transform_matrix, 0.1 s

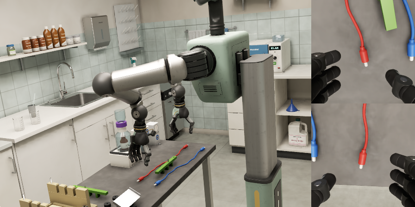R 400 -247 111, 2 -8 -100, 99 16 1, 73, tips 0 -47 144, 23 44 147, 0 44 146, -23 44 146. L 420 162 100, 5 7 -100, -93 35 -2, 61, tips 0 40 145, 23 -38 146, 0 -39 146, -23 -38 147. Base. Camera -561 1554 792, 51 -82 -24, -86 -50 -11
right matrix: -0.156 0.988 0.024 0.400 0.984 0.157 -0.080 -0.247 -0.083 0.011 -0.996 0.111; gripper: 0.073; thumb: 0.000 -0.047 0.144; index: 0.023 0.044 0.147; middle: 0.000 0.044 0.146; ring: -0.023 0.044 0.146
left matrix: -0.351 -0.935 0.052 0.420 -0.932 0.354 0.074 0.162 -0.087 -0.023 -0.996 0.100; gripper: 0.061; thumb: 0.000 0.040 0.145; index: 0.023 -0.038 0.146; middle: 0.000 -0.039 0.146; ring: -0.023 -0.038 0.147
base: 0.000 0.000 0.000

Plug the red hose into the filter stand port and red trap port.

right matrix: -0.157 0.987 0.024 0.399 0.984 0.158 -0.080 -0.247 -0.082 0.011 -0.997 0.111; index: 0.023 0.045 0.146
left matrix: -0.319 -0.946 0.055 0.423 -0.944 0.322 0.069 0.161 -0.083 -0.030 -0.996 0.101; gripper: 0.060; index: 0.023 -0.039 0.147; middle: 0.000 -0.038 0.146; ring: -0.023 -0.039 0.147
